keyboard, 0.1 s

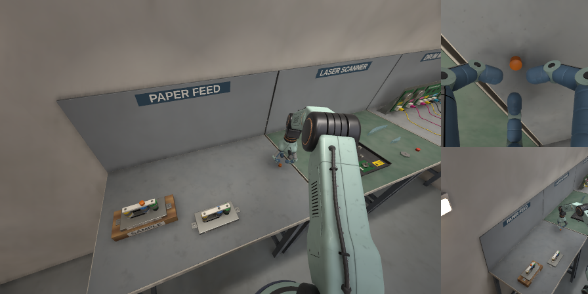R 338 666 625, 0 100 0, -77 0 64, 31, tips 0 -23 132, 20 12 133, -20 12 132. Base. Camera 1571, 0 67 74, 100 0 0

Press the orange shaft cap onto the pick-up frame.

> f5
